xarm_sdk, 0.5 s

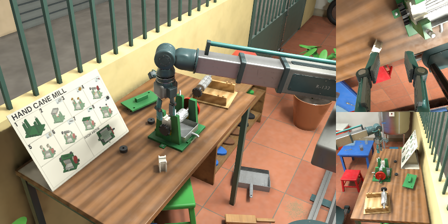R 653 335 195, 0 -1 -100, -37 -93 0, 41. Camera 77 1194 883, 46 -70 -55, -84 -55 0
arm.set_servo_cartesian([653.0, 334.7, 194.8, 179.8, -0.3, -21.9])
arm.set_gripper_position(364)

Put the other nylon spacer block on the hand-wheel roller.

arm.set_servo_cartesian([611.0, 415.2, 115.1, 179.8, 0.0, -44.9])
arm.set_gripper_position(391)
